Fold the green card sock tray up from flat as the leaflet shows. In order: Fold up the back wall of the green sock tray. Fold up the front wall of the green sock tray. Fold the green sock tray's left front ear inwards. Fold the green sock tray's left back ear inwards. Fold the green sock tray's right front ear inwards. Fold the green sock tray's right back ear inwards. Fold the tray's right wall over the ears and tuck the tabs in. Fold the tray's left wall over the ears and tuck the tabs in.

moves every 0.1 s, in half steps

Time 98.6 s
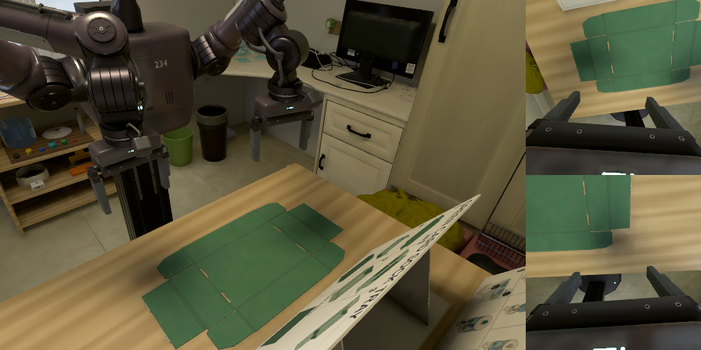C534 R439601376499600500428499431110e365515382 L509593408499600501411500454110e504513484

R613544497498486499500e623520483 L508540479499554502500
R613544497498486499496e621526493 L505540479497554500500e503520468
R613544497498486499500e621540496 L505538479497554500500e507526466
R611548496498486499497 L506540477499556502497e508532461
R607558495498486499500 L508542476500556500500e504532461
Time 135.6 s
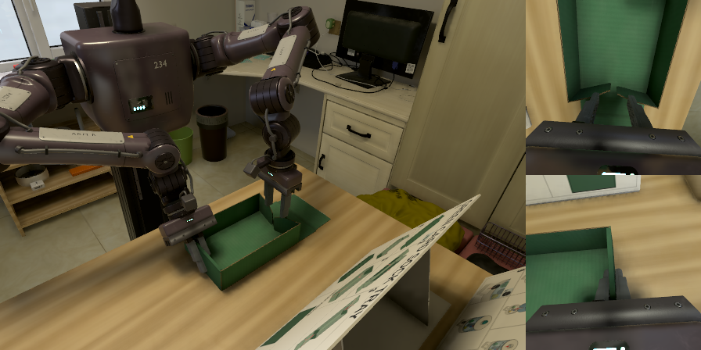C534 R471646370541577451423500436007e386565362 L509633409500600500436500576048e521540479

L530460527500456500460e510486534
R503518500498500499500 L543484536500434500460e514492539
L550500541500424500460e514494539
L551508542500424500500e516506539
L550512541501424498463e519518538
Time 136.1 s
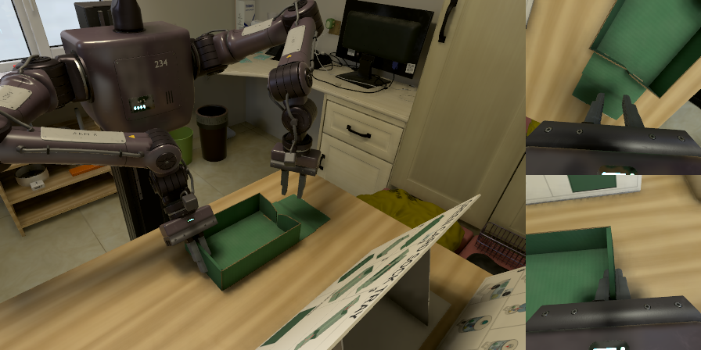C534 R471646370541577451424500436006e386564362 L520629419500600500404500527022e525538490

L550514541501424498500e518522537
L550518541500424500500e516522536
L548522542500422500500e514522535
L550528541501422498500
L546540538501428498500
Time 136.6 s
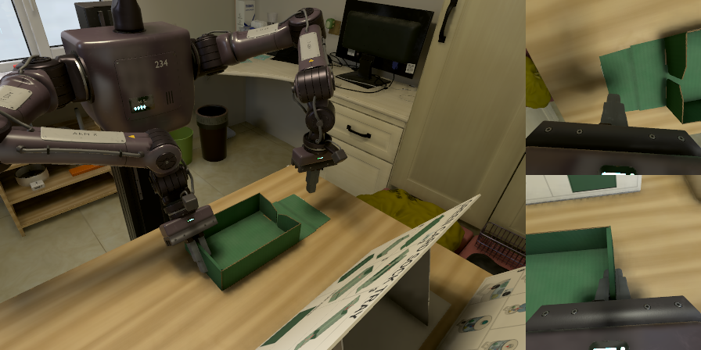C534 R471646370541577451424500436006e386564362 L534634430501600501411501455000e529544500

L531562525501452498500
L513576512498480499500
L502550504498494499500
L500516500
hold
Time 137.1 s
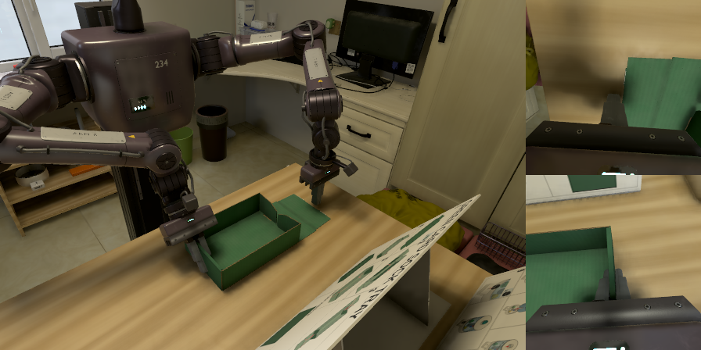C534 R471646370541577451424500436006e386564362 L539648434501600501424501435000e531552502

hold
L497506498499502502500
L492512497
L487508491499500502500
L483500486e497496483
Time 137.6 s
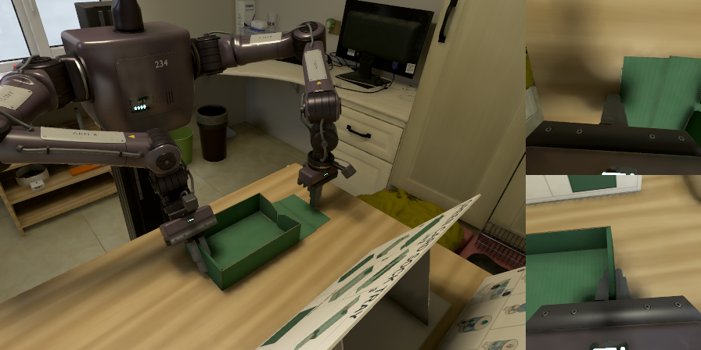C534 R471646370541577451424499436006e386564362 L538649433500600500423500436000e531553501

L485492489e497490488
L490486493
L500488500
L509498509
L509510509
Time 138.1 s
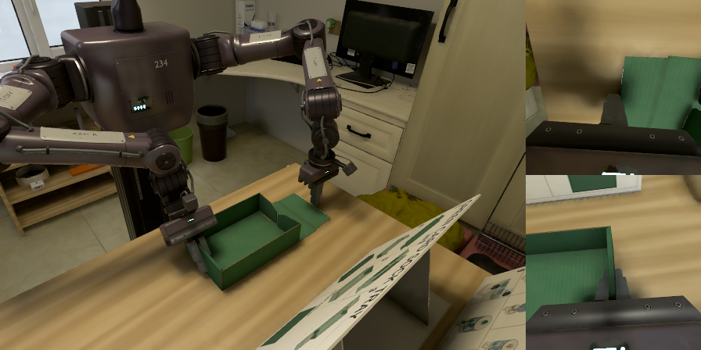C534 R471646370541577451424500436006e386564362 L538647434500600500423500436000e531551502

L502514501
L495510496
L492502494
L487502491
L487500488
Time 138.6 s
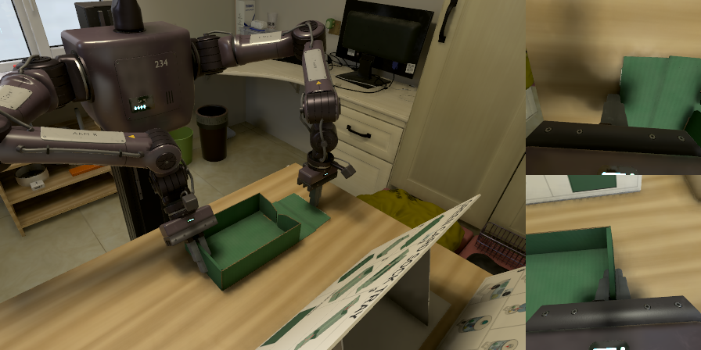C534 R471646370541577451424499436006e386564362 L537649433501600500423500436000e531552501

L488490489498500503500
L487480488494500508500
L485470487489502512500
L485468487487502515510
L482466484482500522507
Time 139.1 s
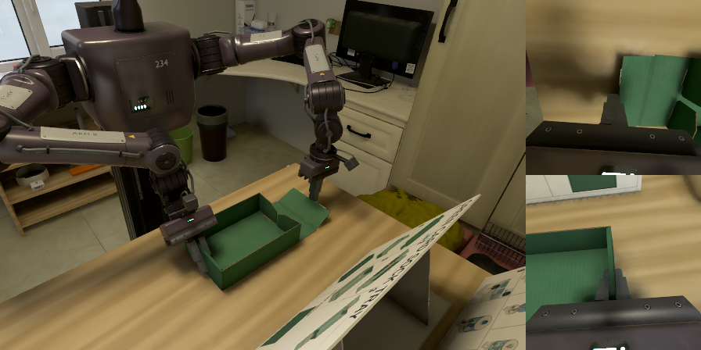C534 R471646370541577451424499435006e386564362 L536643431492599493424489436000e532551505

L478462482477500528524
L474456479473502530500
L471456475473502530540e500508537
L468462472475500531500e499506529
L465468470475500531540e501518526
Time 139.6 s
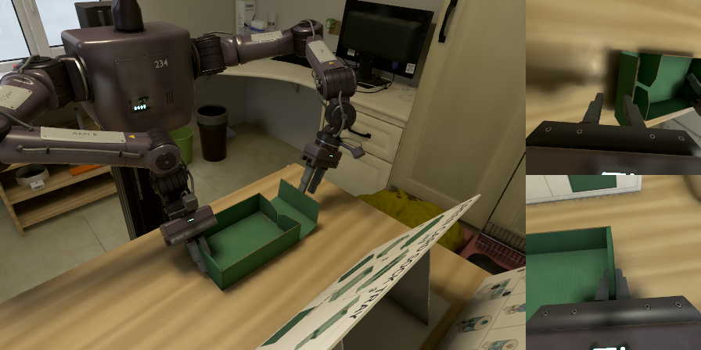C534 R471646370541577451424500436006e386564362 L528632425465589470432454443041e532553516

L460480466475500529500e502528521
L455490463475500529500e501530513
L450500459477500528500e502530504
L450508459482500522500
L452510461
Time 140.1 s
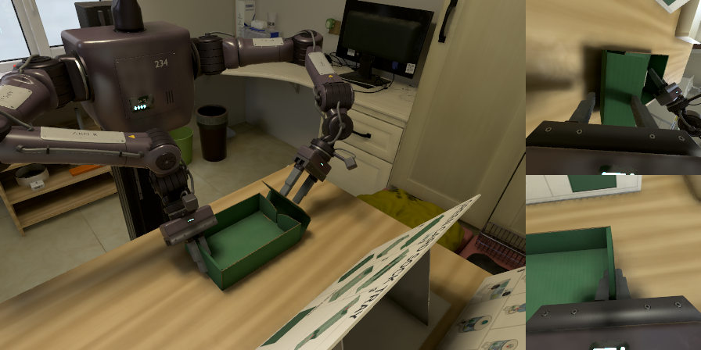C534 R471646370541577451424499436006e386564362 L516631415446571454446429455059e532561519

L456508466500500500500
L474504479502500497500
hold
hold
hold
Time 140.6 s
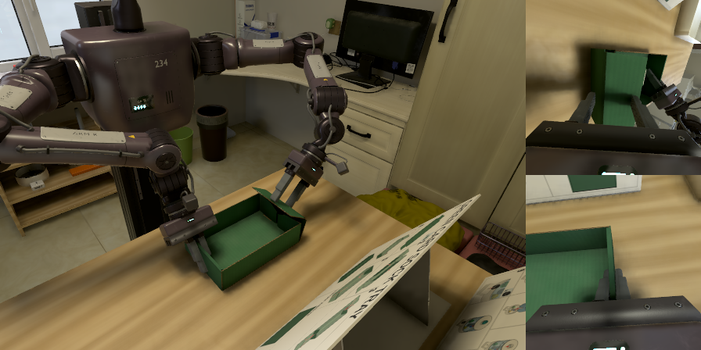C534 R471646370541577451424499436006e386564362 L511631411447572455445430454059e533562516

L498502499501500498493
L493512490505496486500
L488518482506490475489
L490516480505488469500
L494514484505486466497
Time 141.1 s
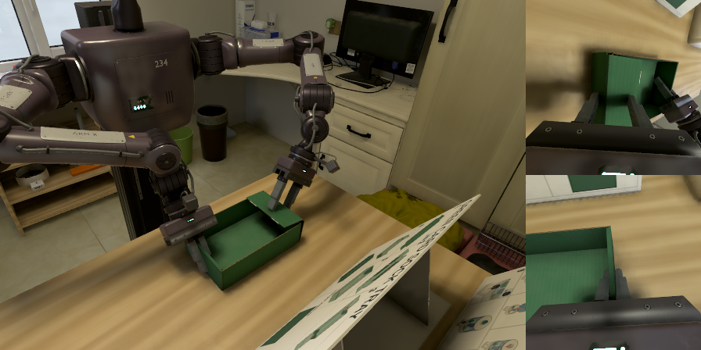C534 R471646370541577451424499436006e386564362 L509634408465582455437443447046e533561514

L499512487506488465500e498480472
L500512490504488464497
L501514491504490464500
L501516491503492465495
L503516490501492464500
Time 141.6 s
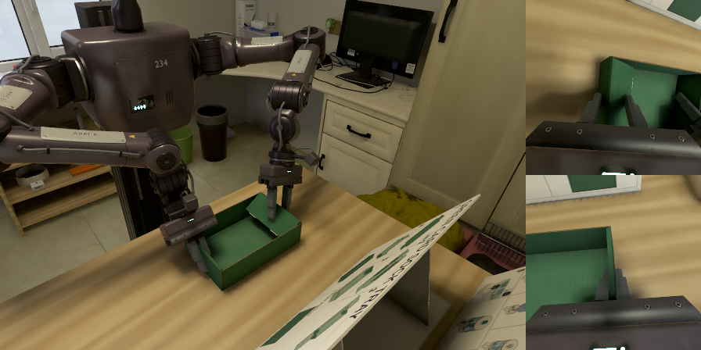C534 R471646370541577451423499436006e386564362 L510638406499590456427469439039e532557506

L502518487501494464490
L504524491501496464500
L501528488500498466495e489494440
L504528491498498464500
L507526490495500467479
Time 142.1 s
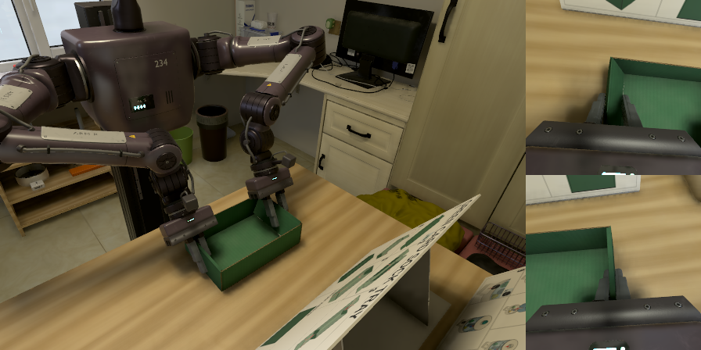C534 R471646370540577451423499436006e387564362 L513642405534584457424498436022e530554491

L512518497489500477500e501524488
L512508501485500487500e510532517
L507508500e508528513
R502518504 L506508499497498498500e502512504
hold
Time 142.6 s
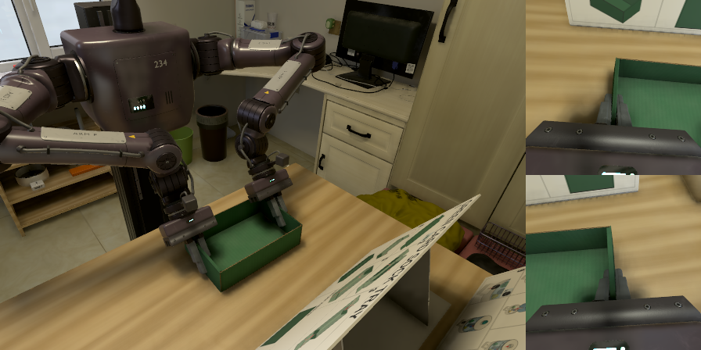C534 R471646369540577450423499437006e387564363 L515643405541577450423500436006e531558492

hold
L503510500
L501516498
L502526497
L501532498
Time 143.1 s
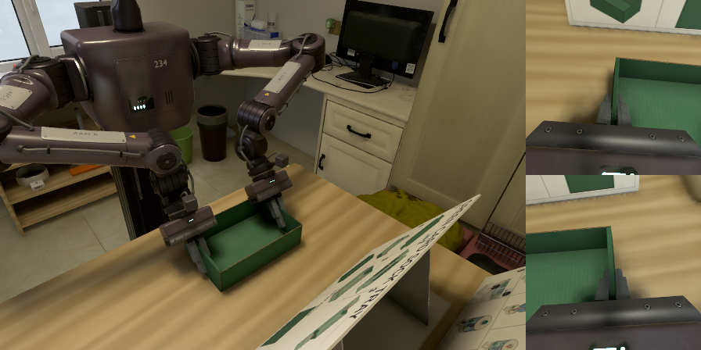C534 R471646369540577450423499437006e387564362 L515644405542576450423500436006e531559492

L501534498
L500534500
L500534500
hold
hold
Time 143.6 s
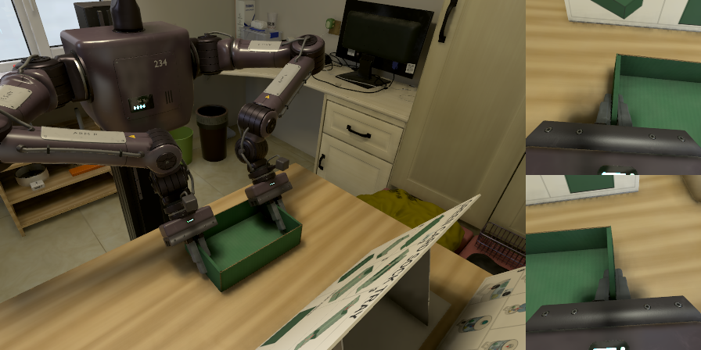C534 R471646369540577450423499437006e387564363 L515646405541577451423500436007e531560492

hold
hold
hold
L501530498
L501534498e504528498
L501536498e501526498
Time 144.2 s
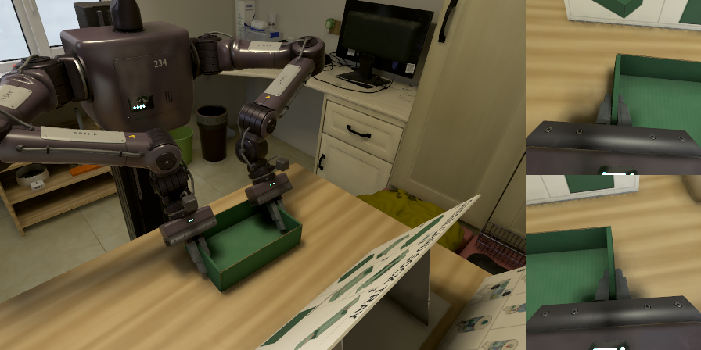C534 R471646369540577450423499437006e387564363 L515646405541577451423500436006e531561492

hold
hold
R502518504500498497508 L500522497498502499507
R502516504 L500510497
L501500496
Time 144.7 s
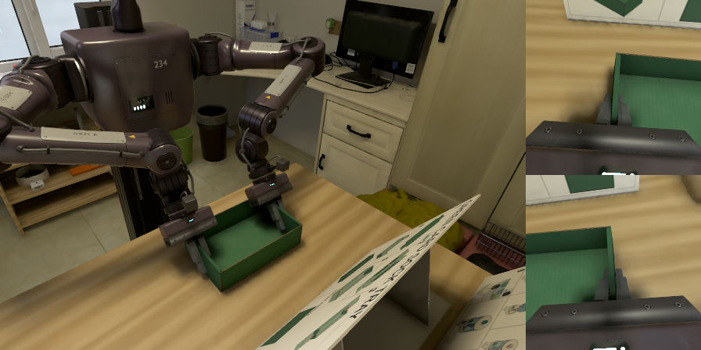C534 R471646369540577451423499436014e387565363 L515646405541578452423501436006e531561492

R502514504 L499492494496502499500
L499488494
L500492500
hold
hold
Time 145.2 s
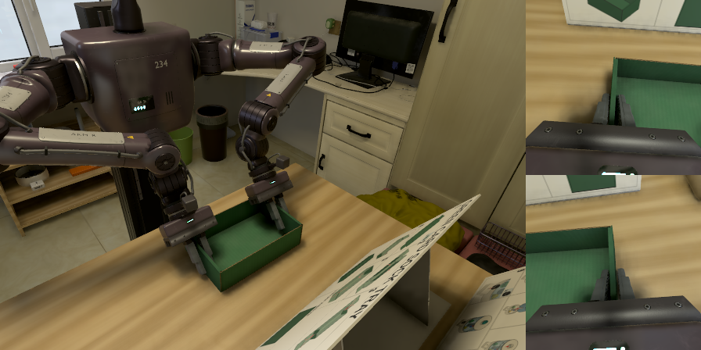C534 R471646370541577452423500436014e386564362 L515644404540577450422500437013e531561493

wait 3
L499502502
hold
hold
L500500503
hold
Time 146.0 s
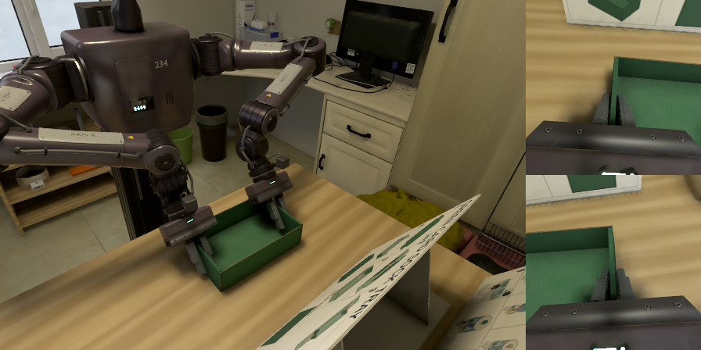C534 R471646370541577452424500436014e386564362 L515644404540577450422500437013e531561493

hold
L500500500500500500494
hold
hold
L499500502
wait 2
L497504500
L497512500
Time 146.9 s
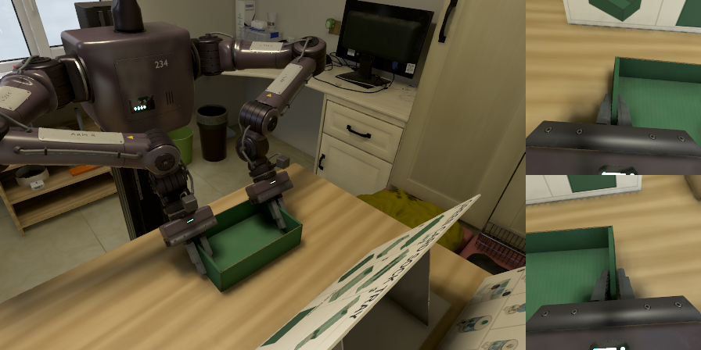C534 R471646370541577452424500435014e386564362 L515644404541576450422500437006e531561493

L499520502
L499524502
L500526503
L502532504
L502532504
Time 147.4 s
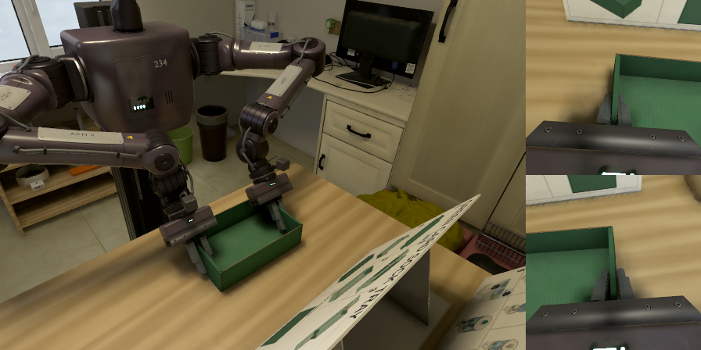C534 R471646370541577452424501435014e386564362 L515646404540577450423499437007e531562494

L503532502
hold
hold
R499510502497502500512 L504530501496502495507
R497506500
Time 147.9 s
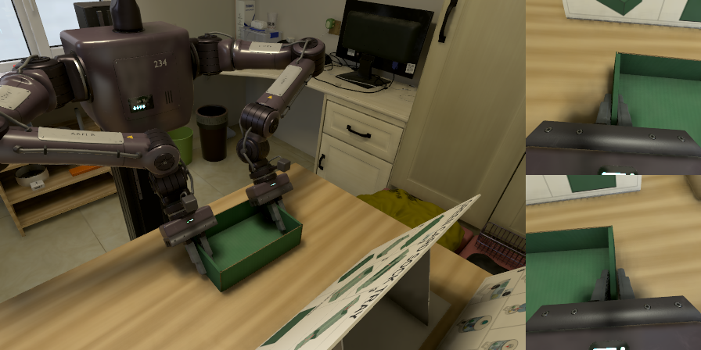C534 R471646370541577452423500436014e386564362 L515646405539578451423500437006e531562493

R497500500497500498500 L504532501e500508497
R497494500
R498492499 L504532501
R501490498 L504532501
R502494501
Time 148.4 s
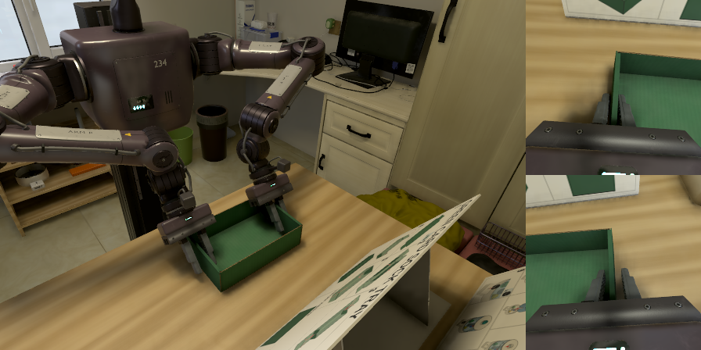C534 R470644370542576451424500436026e385564362 L515646405539579452422499437014e531561493

R502498501
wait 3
R503500500
hold
hold
R503502500
hold
hold
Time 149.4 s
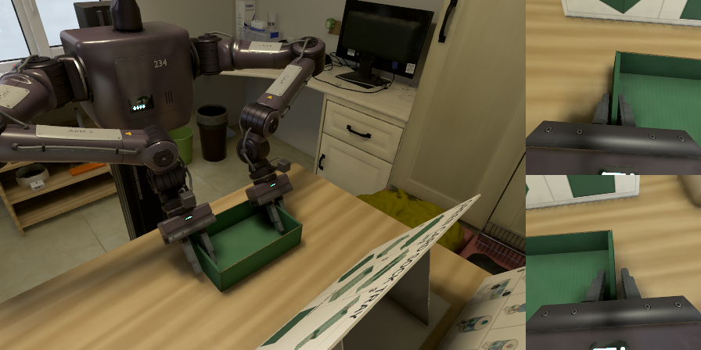C534 R471644369542576450423500436026e385564362 L515647405538579452422499437014e531561493

R502500501 L504524501495500494514
L504518501
L504512498
L504506498
L503502500
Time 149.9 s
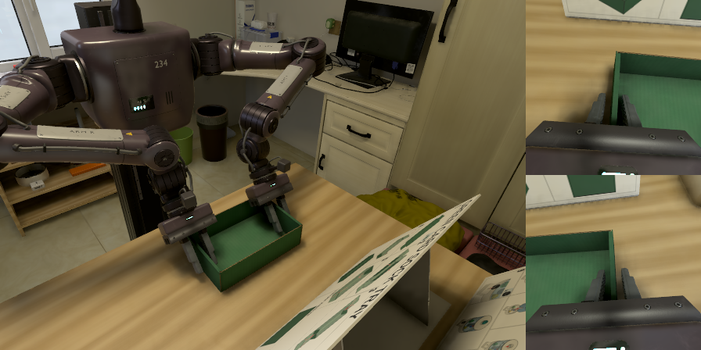C534 R471644369541576451423500436026e385564362 L515646405539579452423500437026e531561493

L503496500
L501488498
L500482500
L499484502
hold
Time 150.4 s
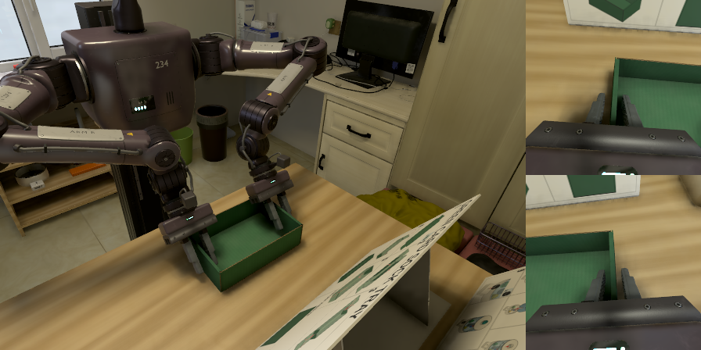C534 R471644369541576451423500436026e385563362 L515644404540577451422500437028e531560494

hold
hold
R499490502 L499490502
R499478502 L499478502
R499472502 L499472502
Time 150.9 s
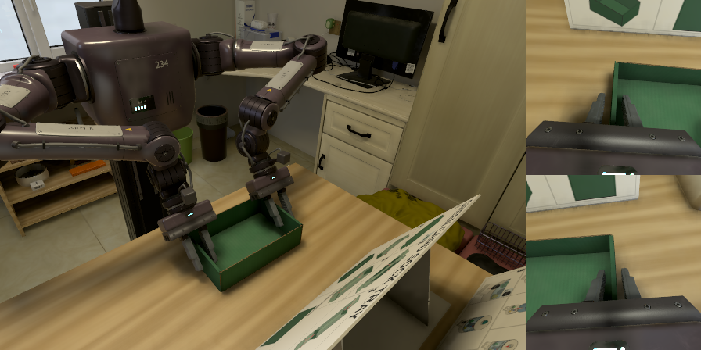C534 R471641369542576451423500436026e385562362 L515640405541577450422500437028e531560494

R499468502502500501514 L499468502500500500513e498480503
R499450502507502507500 L497450500505500506500e496468499
R496430502513502512523e503448507 L495430504515502511522e494460501
R488416503516492519500e489416512 L498416513525510513500e491454509
R477412501517482527500e478402521 L501414523532520511500e492452514
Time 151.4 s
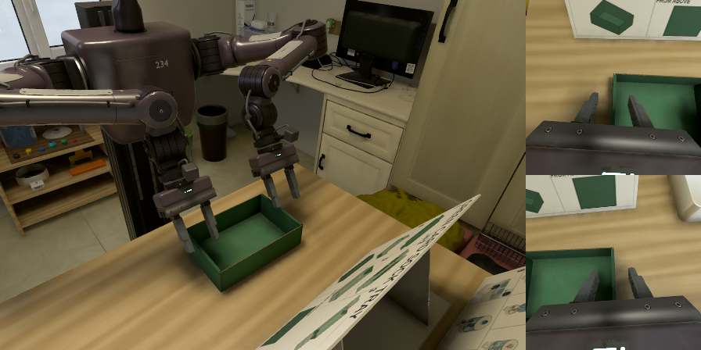C534 R469623370533585460426498433049e384550364 L515623406532586459419502442050e530550496

R470424501517472532500e474412523 L505426531533530509500e487446515
R466440500514466532500e477428525 L508442533534536507500e481436513
R467452498513466529500e483438527 L508452530531534505500e477436505
R471460499510472524500e493446527 L506460526526528504500e476444500
R483476500505484514500e500466517 L503476517515516503500e484466496
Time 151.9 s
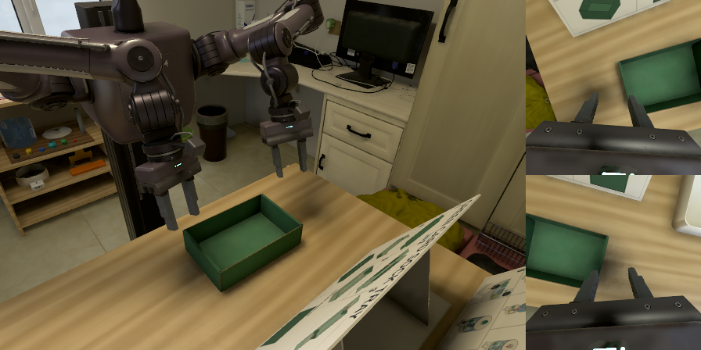C534 R461609369518596478449490414049e377530371 L517609414518596478405510469050e525534500

hold
R497502500
hold
hold
R498498503500500500500
hold
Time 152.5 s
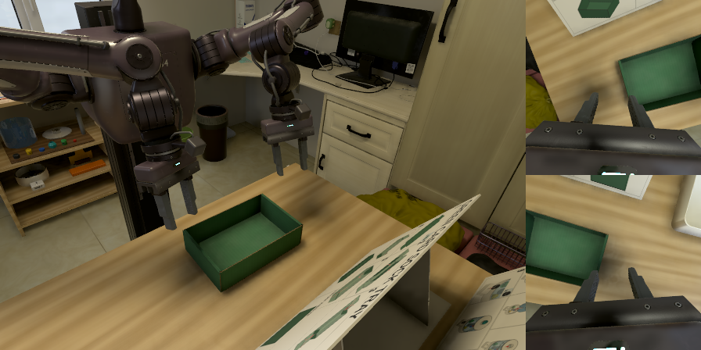C534 R461609369518596478450490414049e377528372 L517609414517596478405510470050e524532500

hold
hold
hold
hold
hold
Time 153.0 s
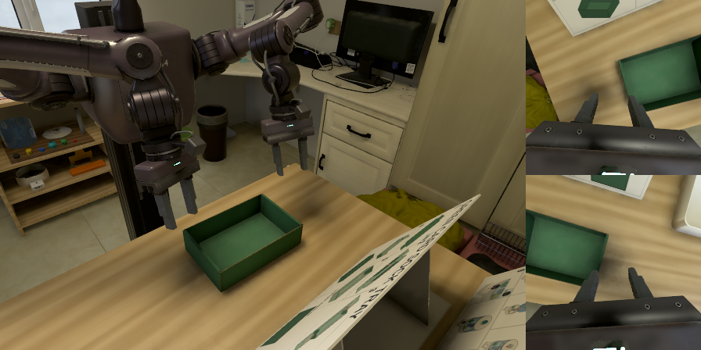C534 R461609369518596478450490414049e377528372 L517609414517596478405510470050e524532500

hold
hold
hold
hold
hold
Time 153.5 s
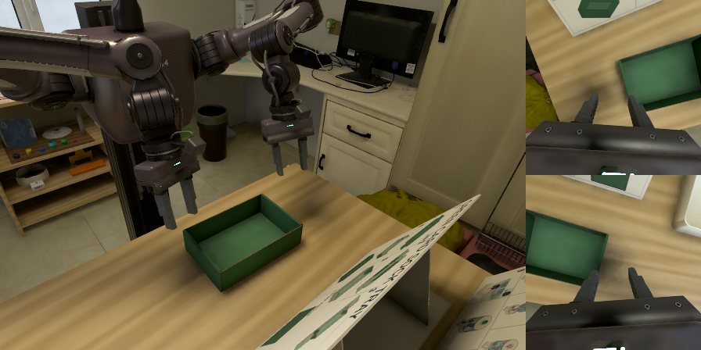C534 R461609369518596478450490414049e377528372 L517609414517596478405510470050e524532500

done
